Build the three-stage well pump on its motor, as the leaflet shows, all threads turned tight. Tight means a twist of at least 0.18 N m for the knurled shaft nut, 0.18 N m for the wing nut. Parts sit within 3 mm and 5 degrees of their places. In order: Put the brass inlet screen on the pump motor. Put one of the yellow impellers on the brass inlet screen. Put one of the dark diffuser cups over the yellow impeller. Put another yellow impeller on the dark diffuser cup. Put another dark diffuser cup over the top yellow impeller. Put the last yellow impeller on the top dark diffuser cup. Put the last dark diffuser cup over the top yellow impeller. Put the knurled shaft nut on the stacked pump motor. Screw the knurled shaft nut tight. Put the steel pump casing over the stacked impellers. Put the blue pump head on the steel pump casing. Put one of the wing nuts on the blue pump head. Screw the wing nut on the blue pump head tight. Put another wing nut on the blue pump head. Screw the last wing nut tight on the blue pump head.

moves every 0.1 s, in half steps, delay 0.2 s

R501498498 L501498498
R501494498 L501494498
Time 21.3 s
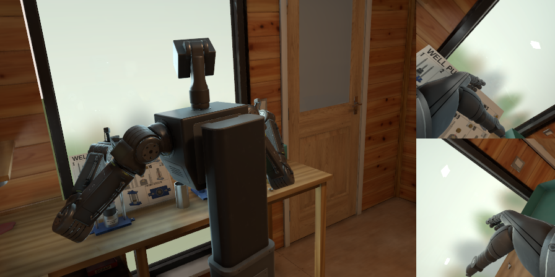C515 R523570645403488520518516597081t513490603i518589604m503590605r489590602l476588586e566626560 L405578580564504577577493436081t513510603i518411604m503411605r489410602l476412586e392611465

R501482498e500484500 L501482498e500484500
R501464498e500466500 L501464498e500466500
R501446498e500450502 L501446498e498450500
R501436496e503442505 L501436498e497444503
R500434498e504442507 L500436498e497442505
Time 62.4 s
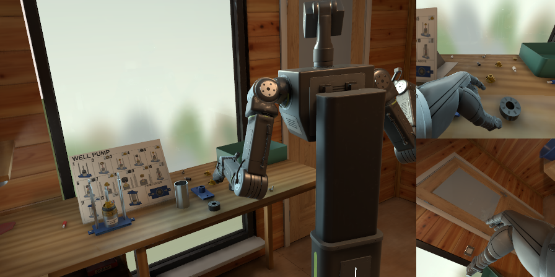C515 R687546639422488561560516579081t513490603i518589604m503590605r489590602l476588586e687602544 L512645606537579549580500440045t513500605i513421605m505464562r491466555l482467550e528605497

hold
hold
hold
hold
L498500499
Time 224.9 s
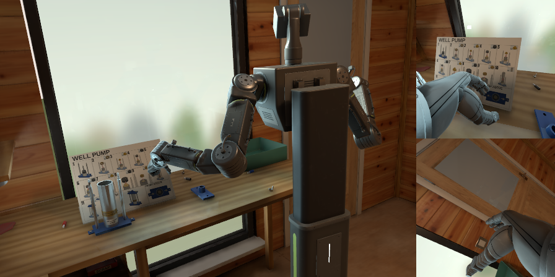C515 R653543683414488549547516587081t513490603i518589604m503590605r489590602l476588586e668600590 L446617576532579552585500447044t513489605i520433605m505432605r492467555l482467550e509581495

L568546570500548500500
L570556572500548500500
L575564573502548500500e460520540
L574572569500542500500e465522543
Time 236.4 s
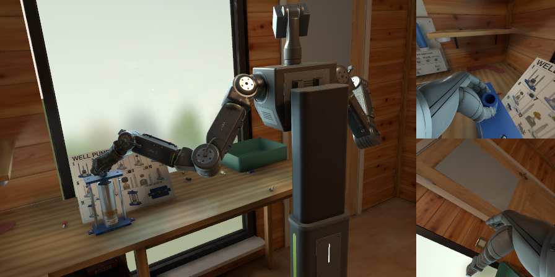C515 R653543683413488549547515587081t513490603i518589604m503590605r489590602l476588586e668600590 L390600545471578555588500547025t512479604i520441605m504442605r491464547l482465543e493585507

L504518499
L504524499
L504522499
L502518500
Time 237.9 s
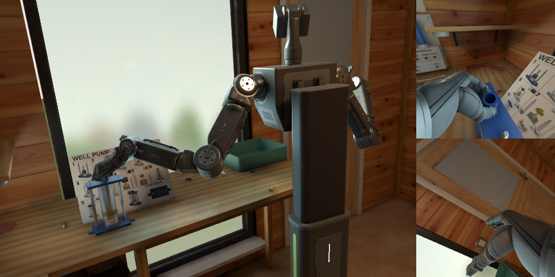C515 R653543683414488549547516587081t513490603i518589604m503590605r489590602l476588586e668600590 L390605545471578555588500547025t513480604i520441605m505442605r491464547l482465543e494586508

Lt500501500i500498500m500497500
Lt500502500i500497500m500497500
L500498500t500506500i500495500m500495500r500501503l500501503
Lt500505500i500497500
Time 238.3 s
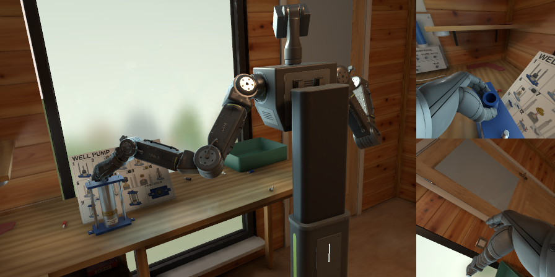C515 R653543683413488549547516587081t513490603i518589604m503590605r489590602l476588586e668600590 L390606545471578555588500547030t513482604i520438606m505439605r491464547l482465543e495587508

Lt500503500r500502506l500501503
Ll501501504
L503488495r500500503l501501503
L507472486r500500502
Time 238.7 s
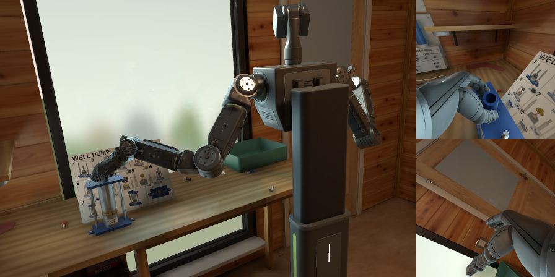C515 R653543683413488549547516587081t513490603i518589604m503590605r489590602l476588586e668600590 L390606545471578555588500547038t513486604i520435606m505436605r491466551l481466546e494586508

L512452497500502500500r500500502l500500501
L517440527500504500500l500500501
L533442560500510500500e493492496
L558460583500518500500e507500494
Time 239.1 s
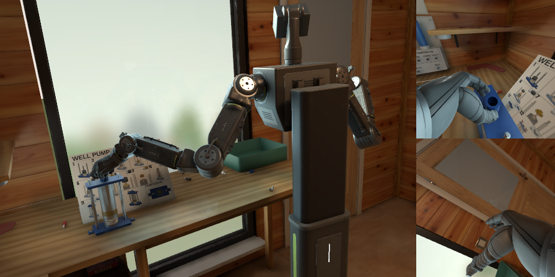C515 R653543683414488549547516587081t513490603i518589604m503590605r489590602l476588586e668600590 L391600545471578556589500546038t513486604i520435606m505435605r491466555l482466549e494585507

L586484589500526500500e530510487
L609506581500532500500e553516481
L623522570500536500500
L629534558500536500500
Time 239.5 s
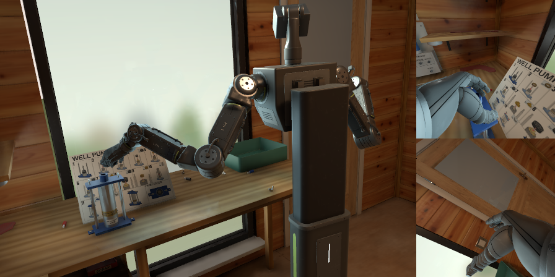C515 R653543683414488549547516587081t513490603i518589604m503590605r489590602l476588586e668600590 L403595558477578558593501536038t513486604i520435606m505435605r491466555l482467549e498586506

L631540552500538498500
L632546547500538498500
L633548543500538498500e587498467
L633550541502538500500
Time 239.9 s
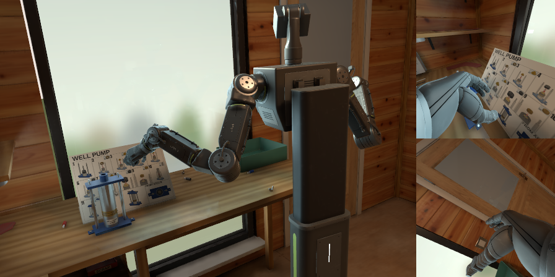C515 R653543683414488549547516587081t513490603i518589604m503590605r489590602l476588586e668600590 L424601567489579561599501516038t513486604i520435606m505435605r491466555l482467549e511589502

L634550537501538498500
L633550535501538498500
L633552535500538498500
L633552533500538500500
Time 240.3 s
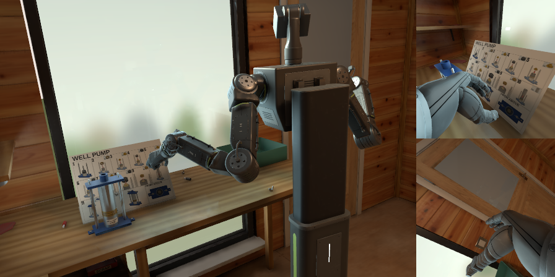C515 R653543683414488549547516587081t513490603i518589604m503590605r489590602l476588586e668600590 L446610574502579562600500496038t513486604i520435606m505435605r491466555l482467549e525588497

L633552533500540500500
L635550532500540498500
L634550530500540498500
L634550530500538498500
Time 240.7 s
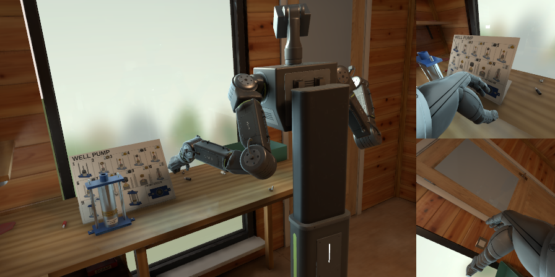C515 R653543683414488549547516587081t513490603i518589604m503590605r489590602l476588586e668600590 L468618579515579559597501475038t513486604i520435606m505435605r491466555l482467549e536584494

L634550530500538500500
L634550530500540500500
L634548530500540498500
L634548530500540498500
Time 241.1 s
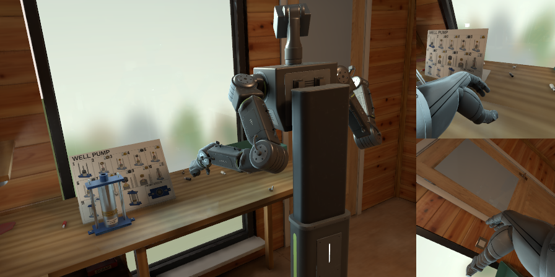C515 R653543683414488549547516587081t513490603i518589604m503590605r489590602l476588586e668600590 L490626584527580554589501455038t513486604i520435606m505435605r491466555l482467549e543579491

L636548530500540498500
L636546530500540498500
L636544530500542500500e485502497
L638544529500542500500e467508499
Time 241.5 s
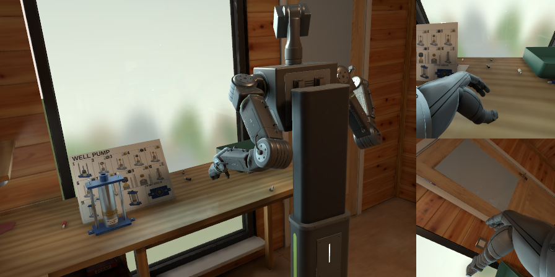C515 R653543683414488549547516587081t513490603i518589604m503590605r489590602l476588586e668600590 L509633588537580548579500439038t513486604i520435606m505435605r491466555l482467549e545577490

L638544529500542500500e453518503
L638544529500540498500e449526512
L633542526500540498500e449534520
L627540524500536500500e461538526
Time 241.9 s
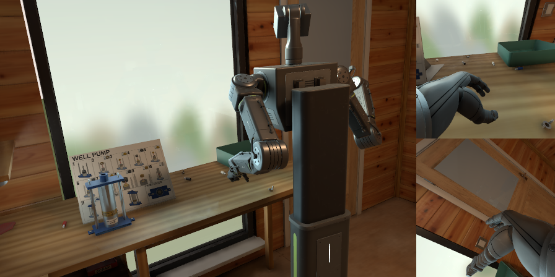C515 R653544683414488549547516587081t513490603i518589604m503590605r489590602l476588586e668600590 L532640593546580538564500423038t513486604i520435606m505435605r491466555l482467549e542578490

L608538516500530500500e477534526
L584534507500522500500e493526522
L554526502500514498500e501516514
L529516499
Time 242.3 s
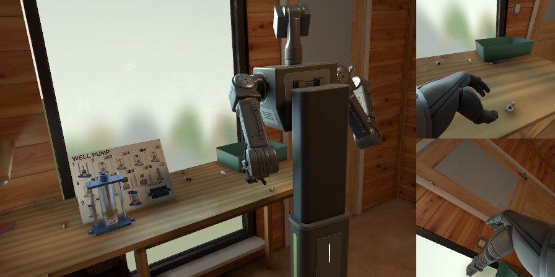C515 R653544683414488549547516587081t513490603i518589604m503590605r489590602l476588586e668600590 L552646597552580529548500412038t513486604i520435606m505435605r491466555l482467549e537584494

hold
L502502500500502500500
hold
hold
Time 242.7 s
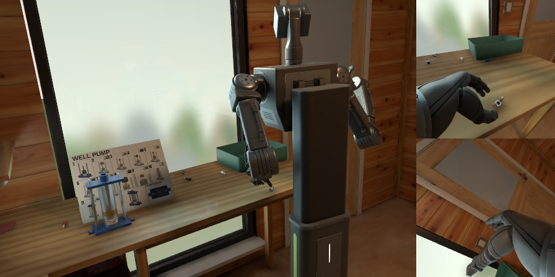C515 R653544683414488549547516587081t513490603i518589604m503590605r489590602l476588586e668600590 L557649597554580527544500410038t513486604i520435606m505435605r491466555l482467549e537586495

hold
hold
L498500499
L494502499
L494504499
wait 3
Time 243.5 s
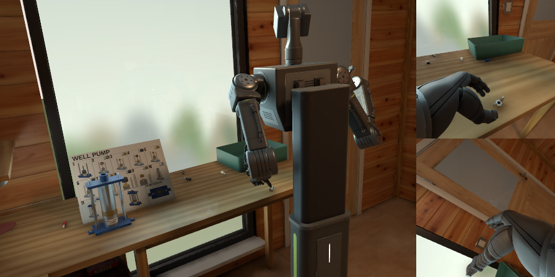C515 R653544683414488549547516587081t513490603i518589604m503590605r489590602l476588586e668600590 L557649597554580526544500410038t513486604i520435606m505435605r491466555l482467549e536586496

hold
Lt500502501i499496501m500504499
Lt499510501i497488501m499517490
Lt500518500i496481499m499524476
Lt500521498i495480497m500523464
Li495487497m501512469
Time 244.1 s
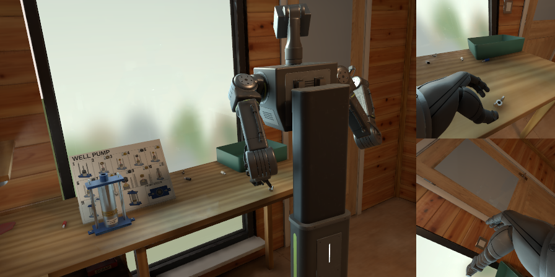C515 R653544683414488549547516587081t513490603i518589604m503590605r489590602l476588586e668600590 L557649597554580527544500410041t513489605i519431607m505441603r491466555l482467549e536586496

Lt500509498i498493498m500504484
Li498498499m501502494
Lm500500496
Li499500500
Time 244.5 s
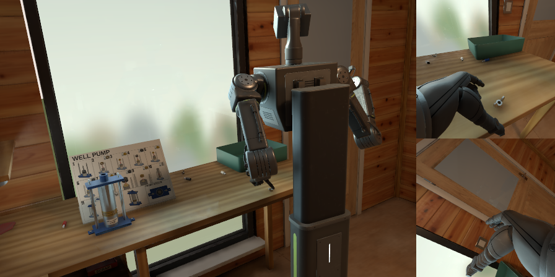C515 R653544683414488549547516587081t513490603i518589604m503590605r489590602l476588586e668600590 L557649597554580527544500410059t513509604i514412604m505463566r491466555l482467549e536586496

hold
Lt500493501i500509502l501501501
L496500501t500487501i500515502
L495502505t500484501i500517501
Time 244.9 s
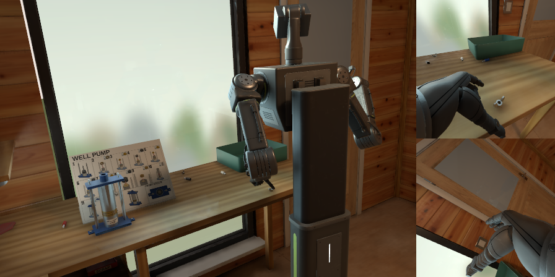C515 R653544683414488549547516587081t513490603i518589604m503590605r489590602l476588586e668600590 L557649597554580527544500410059t513509603i513412604m505463562r491466555l482467549e536586496

L496506507t500487500i500513500
L496510507t500487500i500512500
L497512507t500490500
L499512506l500500499
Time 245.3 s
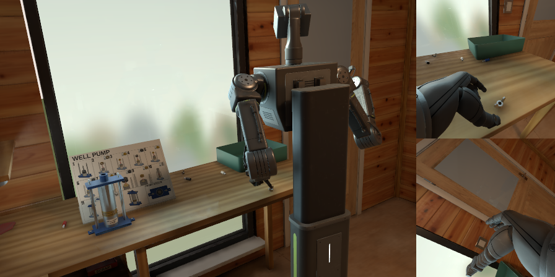C515 R653544683414488549547516587081t513490603i518589604m503590605r489590602l476588586e668600590 L556650597554580527544500410035t513494604i513430605m505463562r491466555l482467550e536587496

L501512506t500501500l500499500
L503510505t500498500i500504500l500499500
L507510504t500497500l500500501
L509510504
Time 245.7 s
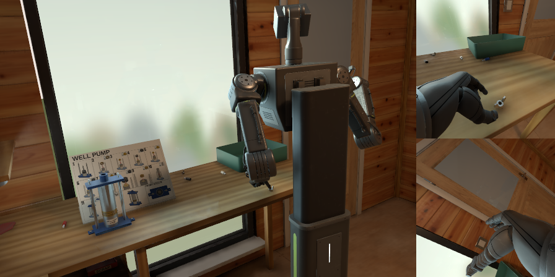C515 R653544683414488549547516587081t513490603i518589604m503590605r489590602l476588586e668600590 L557652599554580526544500410025t513487604i513437605m505463562r491466555l482467550e536588498

L509508504t500499500i500502500
L509508504t500494499i500507499m500500499r500500499l500500499
L509508504t500499500i500501500m500500501r501500500l500500499
L510508506t500494499i500505499m501500500
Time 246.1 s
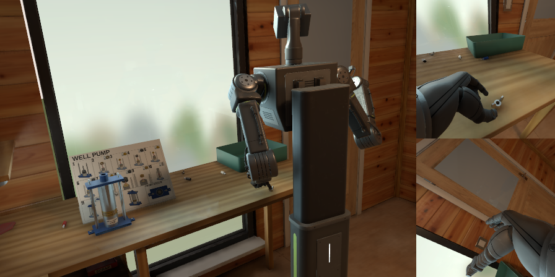C515 R653544683414488549547516587081t513490603i518589604m503590605r489590602l476588586e668600590 L558653599554580527544500410020t513484604i513439605m505463562r491466555l482467550e537589499

L510510506t500501500i500497500m500500501r500500501
L510512506l500500501
L512516507
L514520507
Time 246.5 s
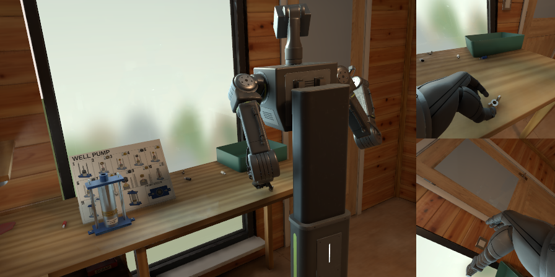C515 R653544683414488549547516587081t513490603i518589604m503590605r489590602l476588586e668600590 L560655600554580527544500410015t513481604i513442605m505463562r492466555l482467550e539590500

L510516506
hold
hold
hold
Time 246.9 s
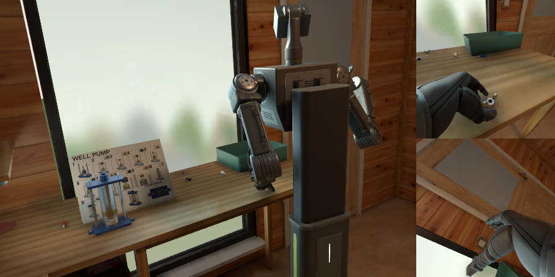C515 R653544683414488549547516587081t513490603i518589604m503590605r489590602l476588586e668600590 L562658601554580526544500410018t513482604i513440605m505463562r492466556l482467550e541591502

L500500498
hold
Lt500495500i499504500
Lt500490500i500510500
Lt500489500i500511500
Lt500498500i500503500
Lt501495499i501505498m500500499r500500499l501500499
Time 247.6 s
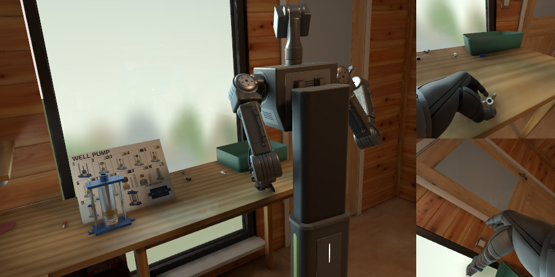C515 R653544683414488549547516587081t513490603i518589604m503590605r489590602l476588586e668600590 L562658601554580527544500410009t513476604i513445605m505463562r492466556l482467550e541591502

Lt501491497i502509497m500500497r500500497l501500498
L498498500t501488497i502511497
L498494500m500500497l501500498
L488486503m500500497r500500498l501500498
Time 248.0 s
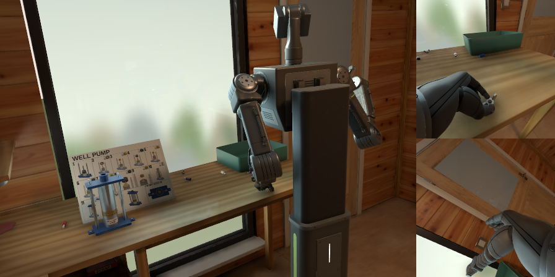C515 R653544683414488549547516587081t513490603i518589604m503590605r489590602l476588586e668600590 L562658601554580527544500410004t513473604i514449604m505463561r492466555l482467550e541591502

L473478508t500492498i500508498r500500498
L446472517500498500500i500505498m500500497r500500498l500500498
L418468525500496500500r500500498l500500498
L390468532500490500500t501495499i501504499m500500498r500500498
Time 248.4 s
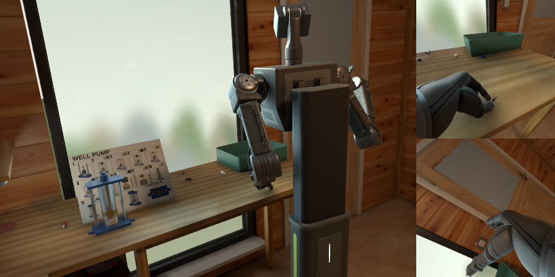C515 R654544683414488549547516587081t513490603i518589604m503590605r489590602l476588586e668600590 L560655602554580526544500410000t513470604i514453604m505463557r492466552l483467547e539591502

L372468534500484500500t501495499i501504499m500500498r500500498l500500498
L364468532500478500500t500504502i499495502m500500507r500500505l500500505
L361468528502472500500t500502501i499497501m500500507l500500505
L359466523502468500500t500497499i500502499m500500505r500499504l500500503
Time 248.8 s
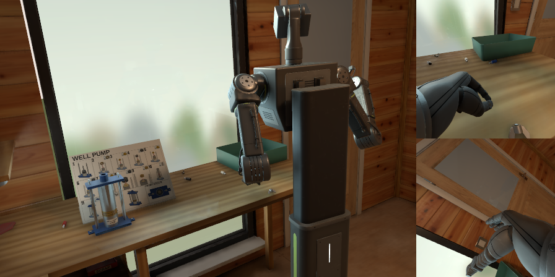C515 R653544683414488549547516587081t513490603i518589604m503590605r489590602l476588586e668600590 L546651607553580529548500412000t513466603i515456603m505463555r492467550l482467545e531593503

L383472517500470500500t500502501i500498501m500500502r500500501l500500501
L426482509500480500500r500500501l500500501
hold
hold
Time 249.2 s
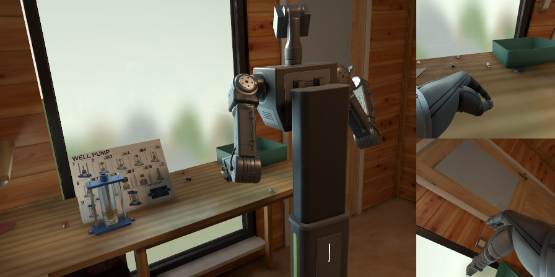C515 R653544683413488549547516587081t513490603i518589604m503590605r489590602l476588586e668600590 L522645611547580537562500422000t513467604i514454604m505464562r492466555l482467549e524594504

hold
L498488490500502500500t500501500i499498500
L501476477500506500500t500507500i499493500
L520470462500514500500t500512500i499488500
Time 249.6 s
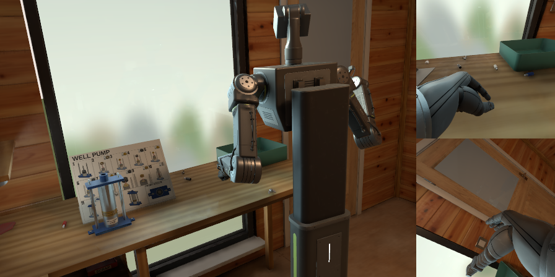C515 R653544683414488549547516587081t513490603i518589604m503590605r489590602l476588586e668600590 L519645612546580539564500424000t513470605i514452605m505464562r492467556l482467550e524594504

L548472450500522500500t500517500i499483500
L578484445500528500500t500514500i500486500
L596498445500532500500
L608512450500532500500i500497500
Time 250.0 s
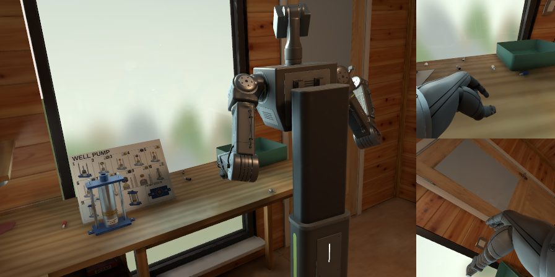C515 R653544683413488549547516587081t513490603i518589604m503590605r489590602l476588586e668600590 L522641607548580536560500420015t513480605i513441605m505464562r492467556l482467550e522590500

L611524456500532500500
L601532466500528498500
L589538475500524498500
L565538487
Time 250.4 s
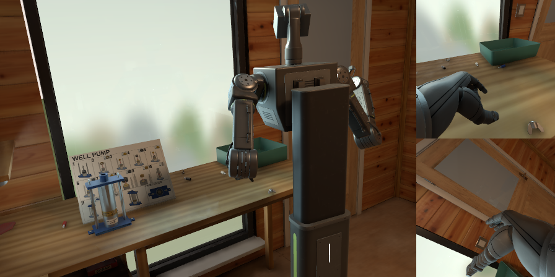C515 R653544683414488549547516587081t513490603i518589604m503590605r489590602l476588586e668600590 L541642597554580526543500410028t513489605i513433605m505464562r492467556l482467550e522584494

L544534494
L522524499500504500500
L510512500
hold
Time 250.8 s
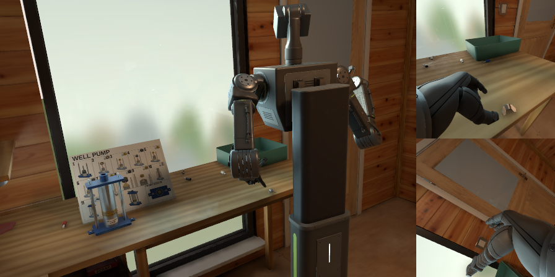C515 R653544683414488549547516587081t513490603i518589604m503590605r489590602l476588586e668600590 L552648595556580521536500407028t513489605i513433605m505464562r492467556l482467550e524586496

hold
hold
L513504495
L529506491
L544510488
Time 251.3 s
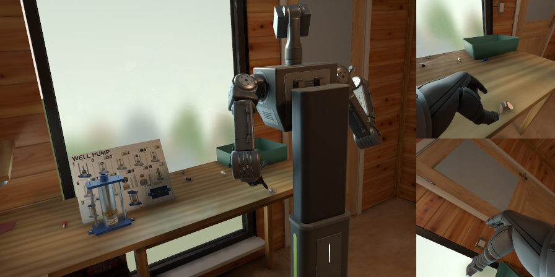C515 R653544683414488549547516587081t513490603i518589604m503590605r489590602l476588586e668600590 L552649595556580521535500406028t513489605i513433605m505464562r492467556l482467550e524587496

L550510486
L550510486
L540508489
L527504492
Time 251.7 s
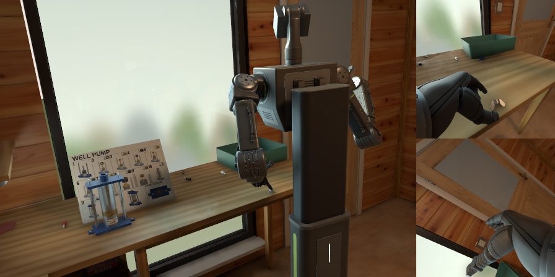C515 R653544683414488549547516587081t513490603i518589604m503590605r489590602l476588586e668600590 L558651593556580521535500406028t513489605i513433605m505464562r492467556l482467550e530586495

hold
hold
hold
hold
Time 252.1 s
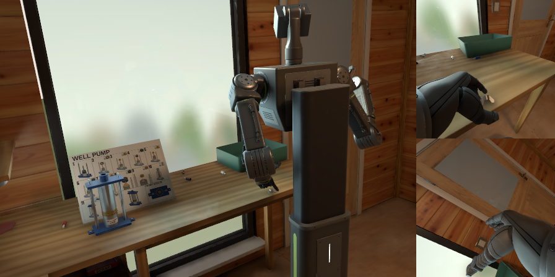C515 R654544683414488549547516587081t513490603i518589604m503590605r489590602l476588586e668600590 L564651592556580521535500406028t513489605i513433605m505464562r492467556l482467550e535585495

L496508499
L495514497
L495516497
L496512499
L497508503
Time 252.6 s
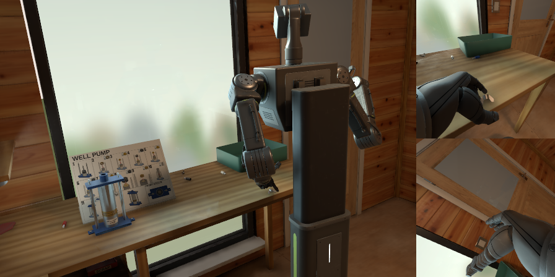C515 R653544683414488549547516587081t513490603i518589604m503590605r489590602l476588586e668600590 L564653592556580521535500406028t513489605i513433605m505464562r492467556l482467550e534586495

L497508505
L497506505
L497506505
L497506505
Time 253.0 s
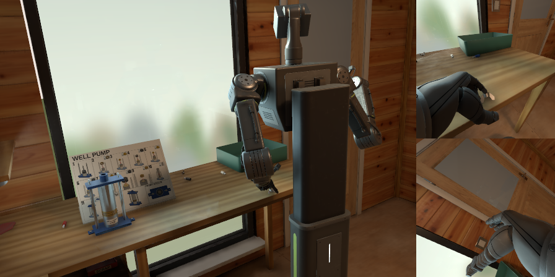C515 R653544683414488549547516587081t513490603i518589604m503590605r489590602l476588586e668600590 L563654592556580521535500406028t513489605i513433605m505464562r492467556l482467550e533587496

L497506505
L495504505
L496502507
L496500507
